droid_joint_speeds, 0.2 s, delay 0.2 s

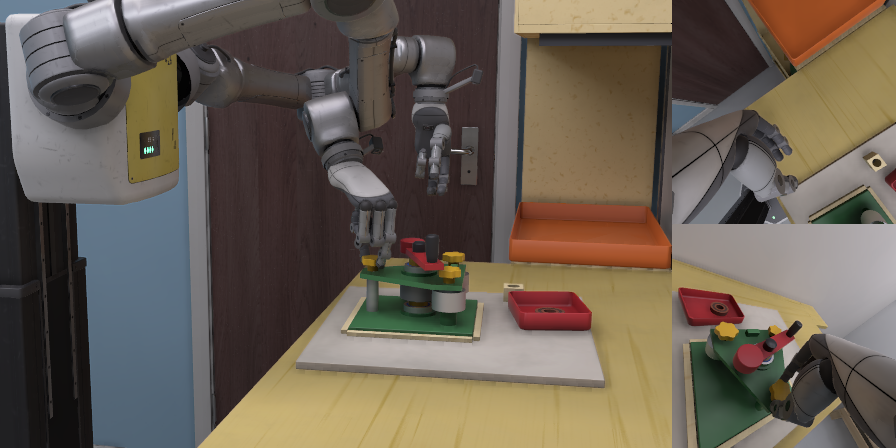R joints 109 21 -107 106 -97 87 -25, 479 -14 108, 1 -1 -100, 64 -77 2, 15, tips 15 27 134, 16 69 135, 7 47 71, -11 44 63. L joints 44 71 -30 124 93 -99 148, 547 289 188, 0 -71 -71, 0 -71 71, 30, tips 15 -27 135, 26 -74 136, 7 -74 135, -11 -43 71. Torso joints 743. Base. Camera 676 -1395 411, -18 97 -18, 98 18 0

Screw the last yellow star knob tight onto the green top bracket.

[-0.24, 0.01, -0.03, -0.69, 1.01, 0.21, 1.16, 1.00, 0.000, 0.000, 0.000, 0.000, 0.000, 0.000, 0.000, 0.001, -0.005, 0.000, 0.011, -0.003, 0.00, 0.00, 0.00, 0.00, 0.00, 0.00, 0.00, 0.71, 0.000, 0.000, 0.000, 0.000, 0.000, 0.000, 0.000, 0.000, 0.000, 0.000, 0.000, 0.000, 0.000, 0.000, 0.000, 0.00]
